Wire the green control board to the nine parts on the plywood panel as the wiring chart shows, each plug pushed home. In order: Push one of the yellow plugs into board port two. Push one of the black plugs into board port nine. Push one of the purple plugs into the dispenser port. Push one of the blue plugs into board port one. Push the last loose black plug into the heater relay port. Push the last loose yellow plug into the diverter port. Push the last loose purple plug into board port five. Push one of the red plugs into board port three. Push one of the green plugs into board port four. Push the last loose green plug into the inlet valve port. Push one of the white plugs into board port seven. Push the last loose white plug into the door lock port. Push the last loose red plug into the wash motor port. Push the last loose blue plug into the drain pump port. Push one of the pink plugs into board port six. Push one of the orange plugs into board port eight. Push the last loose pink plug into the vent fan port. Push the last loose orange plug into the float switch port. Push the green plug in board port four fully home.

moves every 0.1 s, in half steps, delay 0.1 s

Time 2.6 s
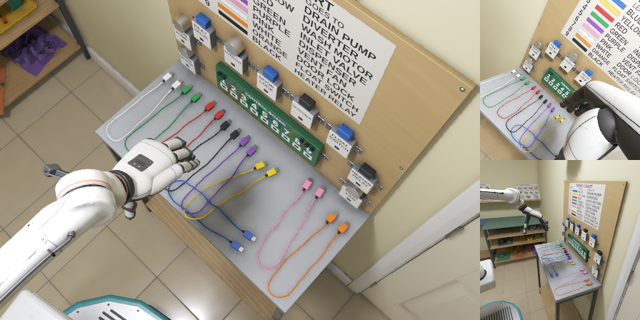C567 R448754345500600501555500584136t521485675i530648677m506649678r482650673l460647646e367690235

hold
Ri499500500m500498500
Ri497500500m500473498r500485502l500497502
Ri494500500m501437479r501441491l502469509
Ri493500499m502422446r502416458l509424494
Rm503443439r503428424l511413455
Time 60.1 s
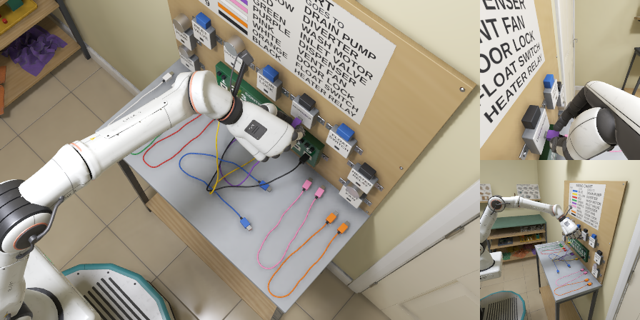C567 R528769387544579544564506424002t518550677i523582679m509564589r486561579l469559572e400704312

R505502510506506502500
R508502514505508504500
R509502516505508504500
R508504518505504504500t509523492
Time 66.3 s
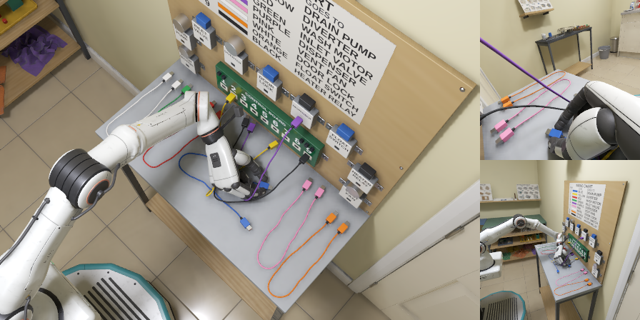C567 R510837373570571491484503401003t522549676i522584678m509562603r486557591l470556582e413741342

Rm500500495r500500496l501501496
Rr500500496
Rm500500496r500501496l500501497
Rm500500496r500501496l500501497
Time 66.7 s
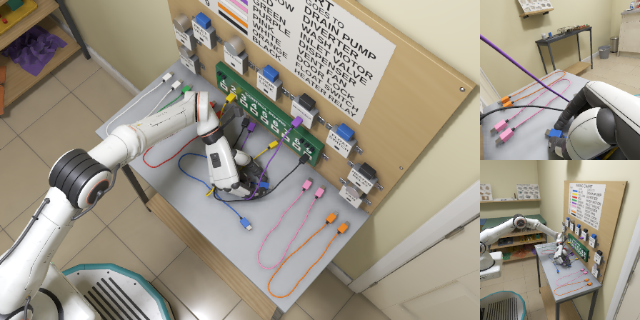C567 R510837373570571491484504401002t522549676i523584678m509562598r486557587l470557578e413741342

hold
Rm500500496r500501496l500501497
Rm500500496l500501497
R493488495t501517495i502483494m500501496r499501497
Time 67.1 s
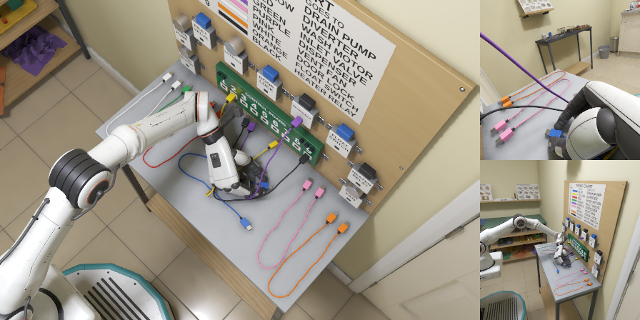C567 R510837373570571491484504401002t522549676i523584678m509562593r486558582l470558574e413741342

R489468489500498500500t501518495i502482494r499502498l500501499
R486452503500490500500t502515496i502485495m500501498
R484446530500480500500t502513496i502486496m500501499r500502499
R483448551500474500500t502511497i502488497r500502499
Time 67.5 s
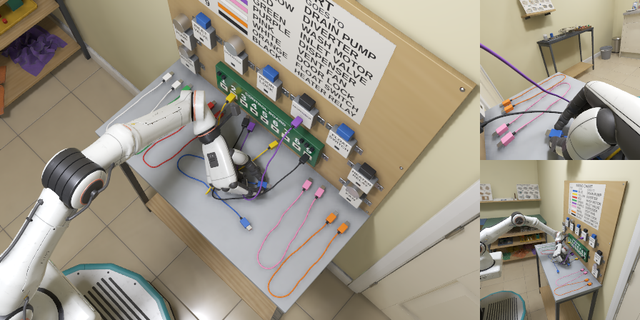C567 R508830374571571495490504401002t521550676i523584678m509564589r486560580l469560572e408733339

R482450560498470499500t502513496i502486495
R475454561499466497500t502511497i502487496
R466458558501466498500t502509498i501489497
R454462553501466498500t502508498i501490497
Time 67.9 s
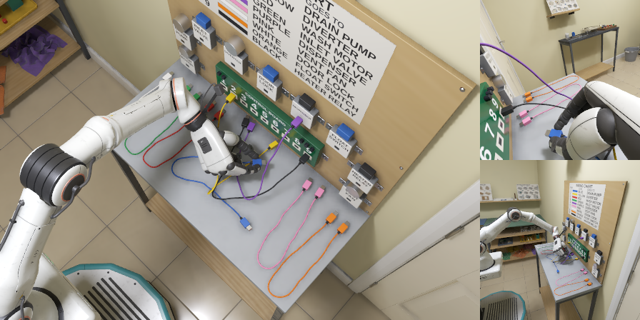C567 R504821387571570509510503401003t520550676i523584678m509564589r486561579l469560572e403726338

R445466550501466498500t502510497i501488496
R439470550500466500500t502513496i502487495
R439470550500466500500t502515495i502485495
R440470548500466500500t502517495i502483495
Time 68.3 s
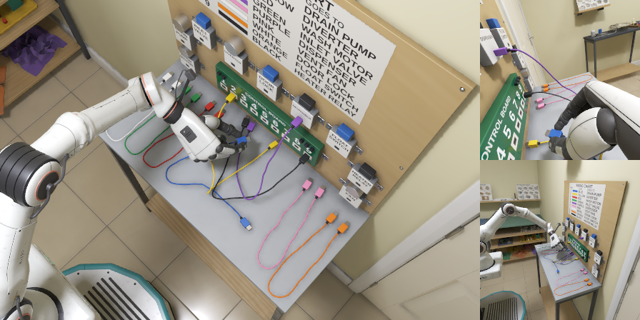C567 R490813401566570529538502408003t521550676i523584678m509564589r486561579l469560572e391715334

R440470546500466500500t502518494i503482494
R439470550501466498500i503481493
R439470550501466498500
R446478553500466500500
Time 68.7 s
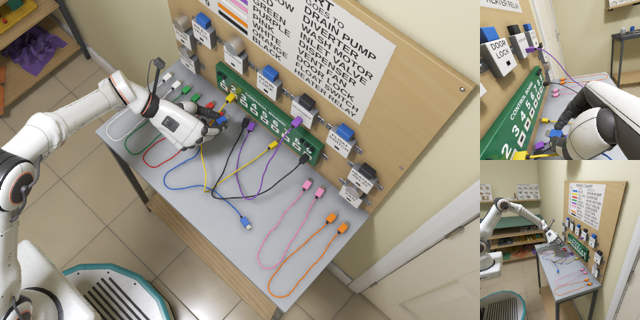C567 R478807412558569543558501419002t520551676i523584678m509564589r486561579l469560572e385709330

R456486556502466501500
R484508554502476501500
R520532548502488501500
R539536538
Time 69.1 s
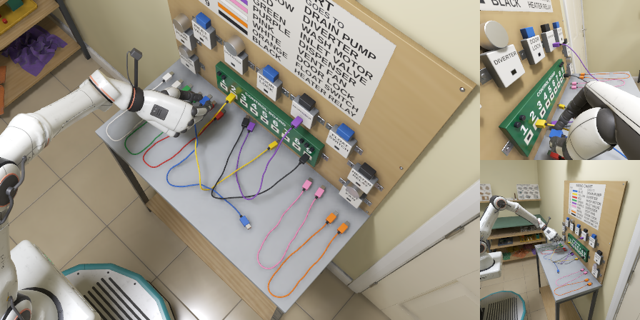C567 R469805425548569555575501434002t520551676i522584678m509564589r486561579l469560572e382707328

R536520528
R523504517
R511500504501500498500
hold
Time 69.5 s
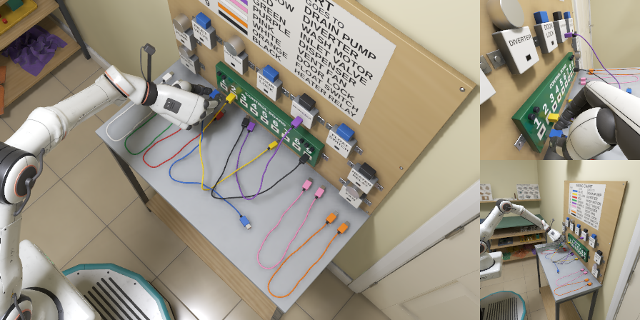C567 R475811432546569556576501435002t520551676i522584678m509564589r486561579l469560572e386714335

Rt503512497i502487496
Rt502507498i501492497l500500499
hold
R501498496i501491498
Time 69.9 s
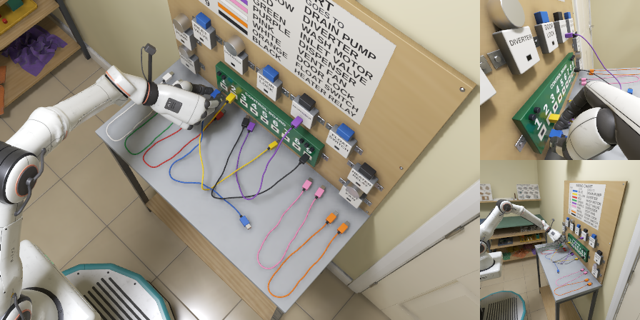C567 R476811432547569556576501435003t520550676i522584678m509564589r486561579l469560572e386714335

Rl501500500
R501498496
hold
hold
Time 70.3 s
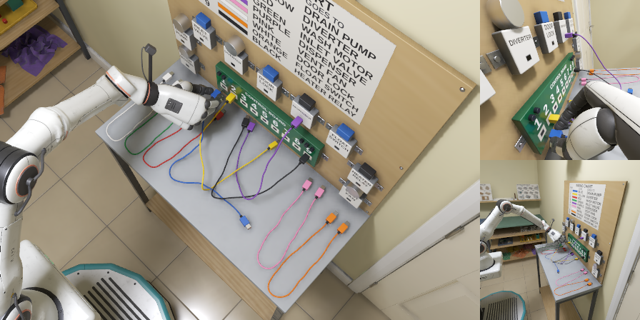C567 R476811432547569556576501435003t520550676i522585679m509564589r486561579l469560572e386714335

hold
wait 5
R503496503502506501500t502509498i502490497
R505496508502512501500i502489496
R507498511500510500500t502511497i502487496
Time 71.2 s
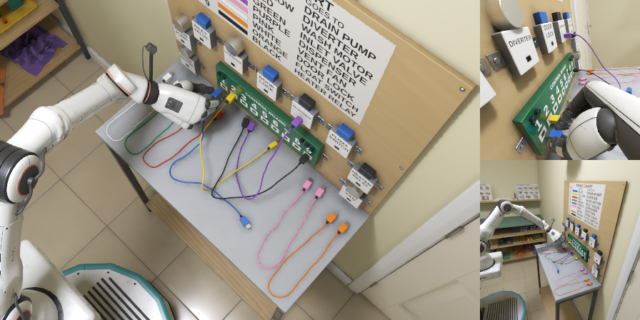C567 R477811433548568555574501433003t520550676i522584679m509564589r486561579l469560572e386714335

R507498509t503514496i502486495
Rt503512496i502488496
R503496499t502510497i501490497
hold
